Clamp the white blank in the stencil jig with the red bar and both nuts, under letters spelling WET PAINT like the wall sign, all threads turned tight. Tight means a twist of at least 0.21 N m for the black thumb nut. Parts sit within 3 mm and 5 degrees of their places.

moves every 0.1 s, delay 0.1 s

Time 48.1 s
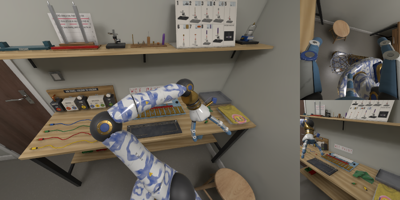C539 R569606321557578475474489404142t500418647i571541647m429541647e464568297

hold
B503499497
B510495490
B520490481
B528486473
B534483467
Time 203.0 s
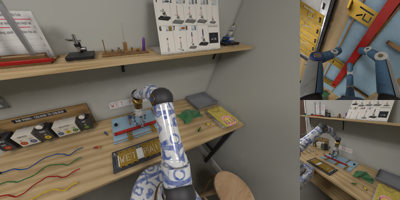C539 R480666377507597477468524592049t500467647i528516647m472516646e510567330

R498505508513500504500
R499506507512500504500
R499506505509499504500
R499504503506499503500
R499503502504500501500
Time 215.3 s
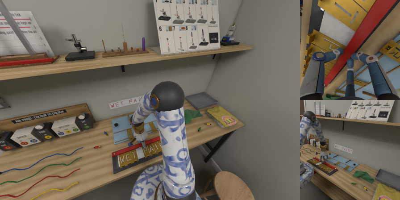C539 R484674342507600503464500593018t500473647i506507645m489508643e511546303

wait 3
R500500499t500507497i498495498m500498499
Rt500499500i499500500m501500500
Ri501500500m499500500
Rt500498500i502500500m498500500
R500499500500500501500t500498500i503500500m497500500
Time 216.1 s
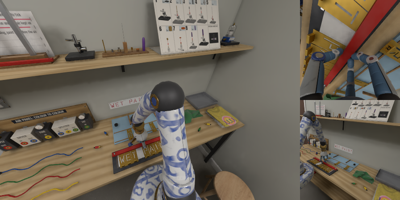C539 R484674342507600503464500593020t500472647i506509645m489509644e510546304

Rt500497500i503500500m496501500
R500500500500500500500t500493500i514505501m487506502
Rt500495500i522508501
R500500500t500498500i519507501m490505502
Rt500502500i509503501
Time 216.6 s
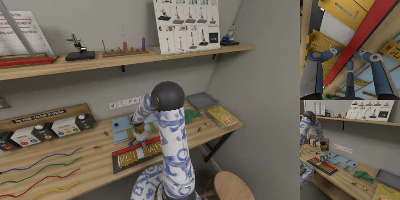C539 R484674342507600503464500593033t500466647i514511645m481512645e511546304

R501498499501500501500t500504500m497501501
R501496499504500503500
R501494499507500505500
R501492499509501506500
R501492498509501506500
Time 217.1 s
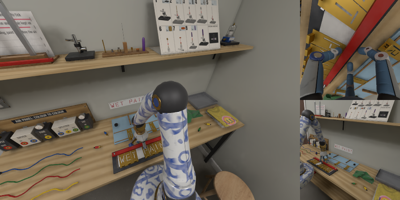C539 R484673342504600507464495593046t500468647i527516647m474515646e512543300

R501494498509500507500
R501496498508500506500
R502497499507500504500
R501498499505500503500
hold
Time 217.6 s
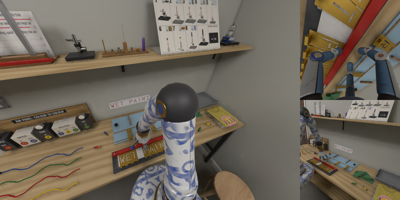C539 R484669341492597524466475591046t500469647i527516647m474515646e513540290

hold
hold
R498491501
R495482504500499500500
R485480511501493501500
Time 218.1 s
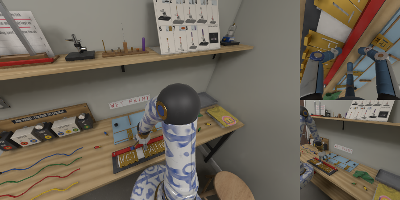C539 R484668341491596526467473590046t500469647i527516647m474515646e514539288

R474484519501486500500
R467491525502484499500
R464496527502483499500
R463498528501483497500
R462499528500483496500
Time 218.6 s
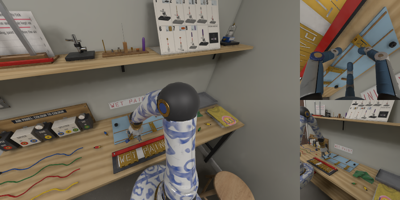C539 R472660350486596526449471581046t500469647i527516647m474515646e514541293

R461500528498483496500
R463500528497484495500
R463500528496484494500e487527538
R461500528496483494500
R461501529496483495500
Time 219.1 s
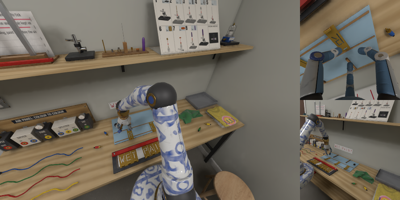C539 R451660365488598518424480562046t500469647i527516647m474515646e507552313

R462503528496483495500
R465507526496483495500
R469512523496483496500
R478516516496483496500
R487516509496485496500
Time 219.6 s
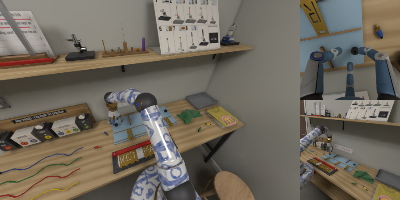C539 R432663380496600505406494534046t500469647i527516647m474515646e493575330

R493510505498491498500
hold
R500500500
R500500501
hold
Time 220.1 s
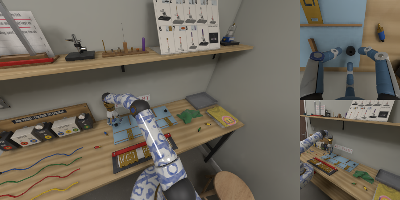C539 R426668383500600499402500517046t500469647i527516647m474515646e487585333

hold
hold
hold
R499503498
R499508497
R499511498
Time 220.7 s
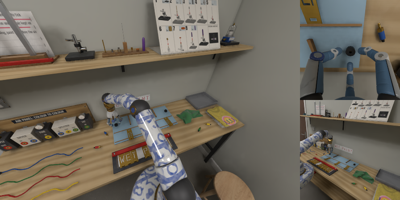C539 R426670383500600500402500518046t500469647i527516647m474515646e487586333

R500512499t500503500i498498500m502499500
R500510500t500505500i496497500m504498500
R500506500t500505500i496497500
R500503500t500505500i495498500m504498500
Rt500505500i495498500m504498500
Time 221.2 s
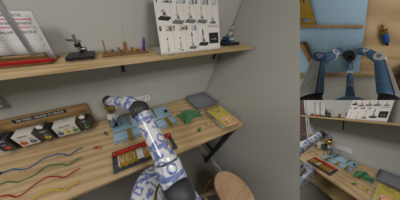C539 R426675383500600500402500518038t500474647i524513647m477514646e486588334

Rt500505500i495498500m504498500
Rt500505500i496497500m504497500
Rt500505500i496497500m504497500
Rt500503500i496497500m501499500
Rt500502499i497498499m502498499
Rt500505498i494496497m506496497
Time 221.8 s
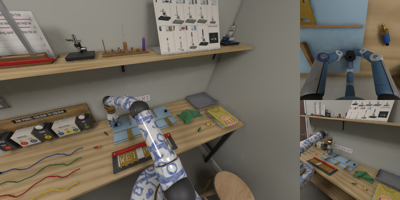C539 R426675383500600500402500518026t500480647i518511647m481511647e486588334

Rt500507497i492495496m509495496
Rt500507497i493496496m508495496
R500499500
R500494500
R500488500501498500500
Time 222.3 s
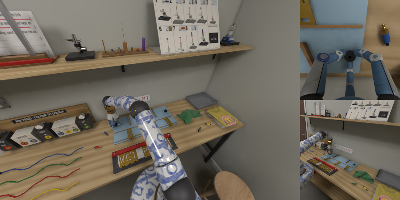C539 R426675383500600500402500518024t500480647i517510646m482511646e486588334

R501483499501492500500
R501480497501486501500
R502477493503483502500
R503476487504482503500
R505479480504483503500
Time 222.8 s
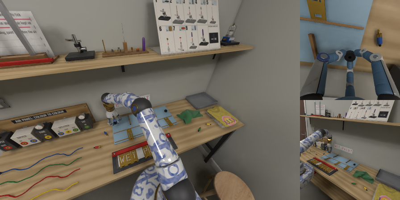C539 R426665381498600503400498499024t500480647i517510646m482511646e490580332

R506484476504483503500
R506490473504483502500
R507494471504483502500
R507497470504482501500e517480488
R506499470503482500500t500507497i492495497m508495497
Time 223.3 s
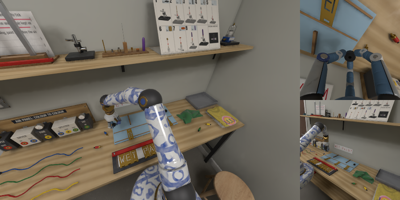C539 R429658368491599510406495466024t500480647i517510646m482511646e500564324

R506500471502483500500t500506497i493495497m507496497
R506499471501483499500
R506499470499483497500
R506500470498483496500m507495497
R506500471498483496500
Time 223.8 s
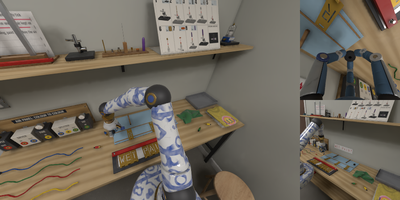C539 R432657353488599512421498439024t500480646i517510646m482511646e505557318

R506500471498483496500
R506500471498483495500
R505501472497483495500
R505502473497483496500
R505504475497482496500
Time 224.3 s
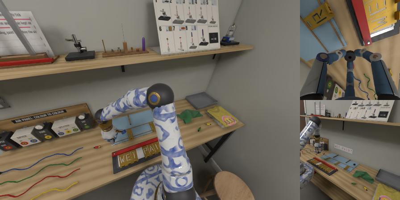C539 R435658335494600505447502415024t500480646i517510646m482511646e507554315

R504505477497482496500
R503507481497484496500
R503509487498490498500
R502509492
R501506496
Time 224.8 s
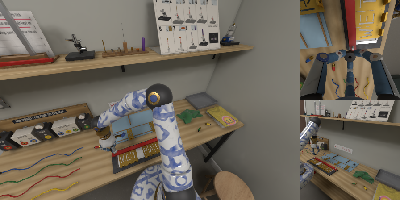C539 R437661324500600500474500403024t500480646i517510646m482511646e506555316

R500503499
hold
hold
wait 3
R500501499
R501502497
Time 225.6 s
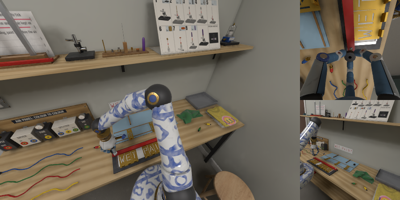C539 R438663323500600500474500403024t500480646i517510646m482511646e505555317

R501504497
R500505498
R500505499
R500505500
R500504501
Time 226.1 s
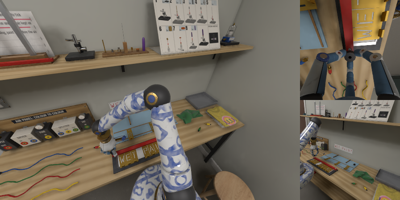C539 R438665322500600500475500403024t500480646i517510646m482511646e504556317

R500504501
R500504500
R500500500t500507498i492495496m509494496
Ri491494496
Rt500508497
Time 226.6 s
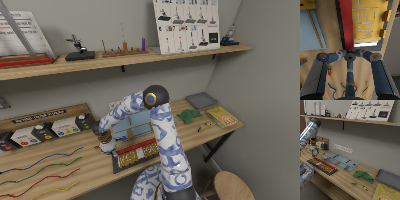C539 R438667322500600500474500403024t500480646i517510646m482511646e503556317

hold
hold
hold
Ri491494495m510493495
R500500501i490493495m511493495
